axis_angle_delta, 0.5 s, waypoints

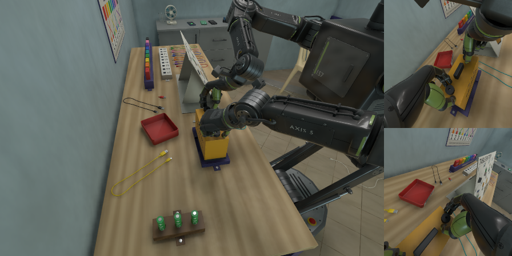R 509 -69 140, 27 11 -96, 33 -94 -2, 31, tips 14 24 124, 24 70 125, 6 70 126, -10 40 66, -21 39 60. L 511 69 140, -19 -22 -96, -75 67 -1, 32, tips 15 -23 124, 24 -70 125, 6 -70 125, -10 -40 66, -22 -39 59. Base. Camera 671 503 566, -13 -73 -67, -98 18 0

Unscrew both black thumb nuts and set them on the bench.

right position: -0.1 0.0 -0.1; rotation: 0.28 0.25 0.93 1.1; gripper: 2.4; thumb: 0.1 0.4 0.1; index: 0.0 -0.5 0.0; middle: 0.0 -0.2 -0.1; ring: 0.0 0.0 0.0; little: 0.0 0.0 0.0
left position: 0.1 0.0 0.0; gripper: 2.0; thumb: 0.0 -0.6 0.0; index: 0.0 0.7 0.0; middle: 0.0 0.7 -0.1; ring: 0.0 0.1 0.0; little: 0.0 0.0 0.0
base: 0.0 0.0 0.0
